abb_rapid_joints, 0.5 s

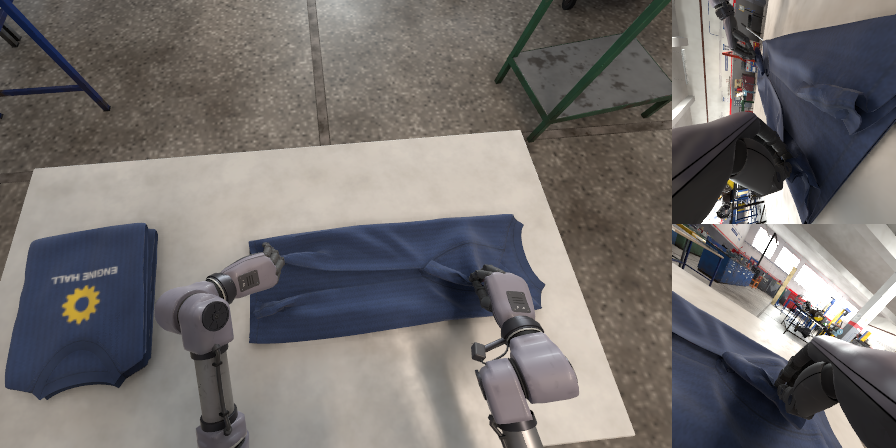R joints -41 15 135 -7 -40 26, 323 -313 63, 32 1 -95, 94 -10 32, 0, tips 15 51 119, 21 59 126, 5 58 126, -11 50 122, -29 52 110. L joints -16 -7 130 32 -78 -102, 401 153 42, 65 3 -76, -5 100 0, 0, tips 16 -48 120, 22 -61 126, 5 -58 125, -11 -53 122, -30 -54 110. Torso joints 454. Base. Camera 216 -2 741, 36 -2 -93, -4 -100 0
T_ROB_R: MoveAbsJ [-40.9,15.4,135.5,-6.9,-40.3,25.5], vmax, fine, tool0;
T_ROB_R: g_MoveTo 0.0;
T_ROB_R: Set_thumb [15.2,50.8,118.9];
T_ROB_R: Set_index [21.5,59.1,126.1];
T_ROB_R: Set_middle [5.0,58.4,125.7];
T_ROB_R: Set_ring [-11.1,50.5,121.8];
T_ROB_R: Set_little [-29.1,51.8,109.6];
T_ROB_L: MoveAbsJ [-16.0,-7.3,130.0,31.7,-77.9,-101.8], vmax, fine, tool0;
T_ROB_L: g_MoveTo 0.0;
T_ROB_L: Set_thumb [15.6,-48.2,119.7];
T_ROB_L: Set_index [21.7,-61.1,125.8];
T_ROB_L: Set_middle [5.0,-58.3,125.2];
T_ROB_L: Set_ring [-11.3,-52.8,121.7];
T_ROB_L: Set_little [-29.5,-54.0,109.5];
Set_torso [454.0];
Set_base [0.0,0.0,0.0];

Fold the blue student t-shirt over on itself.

T_ROB_R: MoveAbsJ [-41.3,13.3,131.6,-9.0,-35.6,26.3], vmax, fine, tool0;
T_ROB_R: Set_thumb [20.4,75.7,102.9];
T_ROB_R: Set_index [19.5,33.4,114.0];
T_ROB_R: Set_middle [5.0,44.8,118.7];
T_ROB_R: Set_ring [-11.1,50.3,121.8];
T_ROB_R: Set_little [-29.2,51.8,109.6];
T_ROB_L: MoveAbsJ [-17.5,-6.7,128.5,33.1,-74.1,-104.2], vmax, fine, tool0;
T_ROB_L: Set_thumb [20.1,-74.9,102.7];
T_ROB_L: Set_index [19.7,-36.3,114.6];
T_ROB_L: Set_middle [5.0,-47.1,119.9];
T_ROB_L: Set_ring [-11.4,-53.6,121.7];
T_ROB_L: Set_little [-29.8,-54.5,109.5];
Set_base [-0.1,0.0,0.0];
